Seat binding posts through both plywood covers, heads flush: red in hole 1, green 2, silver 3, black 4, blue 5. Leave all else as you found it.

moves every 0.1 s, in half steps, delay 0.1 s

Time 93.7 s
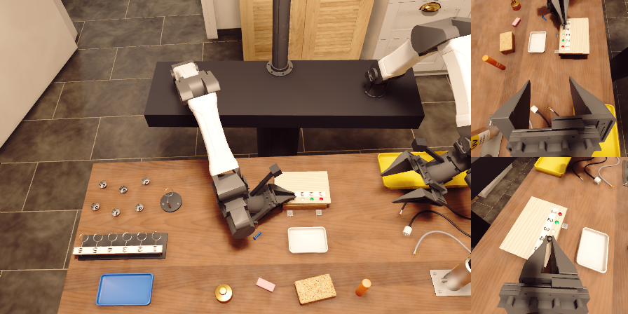C556 R526737377577560523533494406009 L581719369432572484484508598075

R497508490499504508500
R497506490501506508500
R499506488503508508500
R499508488503508508500
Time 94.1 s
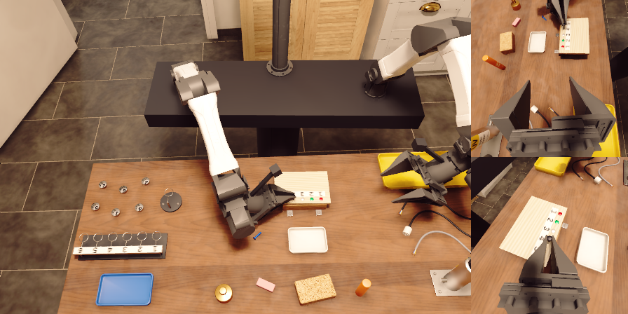C556 R526738376577560523532495405009 L581719369432572484484508598075

R499508490503506508500
R499504494501504506500
R500500496500502502500
R500500498
hold
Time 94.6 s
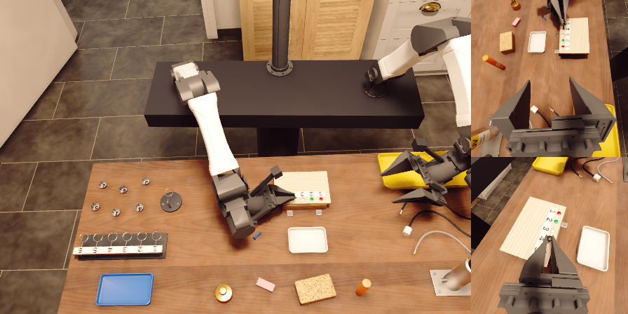C556 R526738376577560522530497405009 L581719369432572484484508598075

R500500498
hold
R500500498498500502500
R504508500490496505500
R508514501485492507500
R504510500488494505500
R500502498494498503510
R498498496498500500506
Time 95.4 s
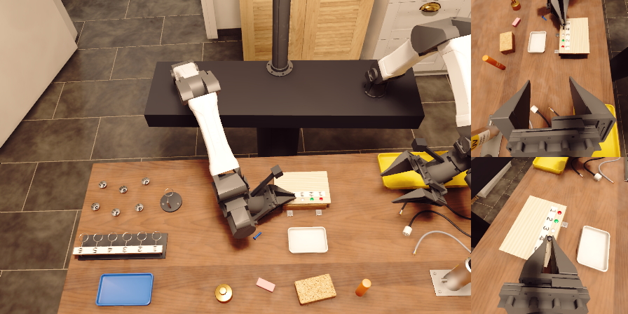C556 R527738376576561522532495405009 L581719369432572484484508598075

hold
hold
hold
hold
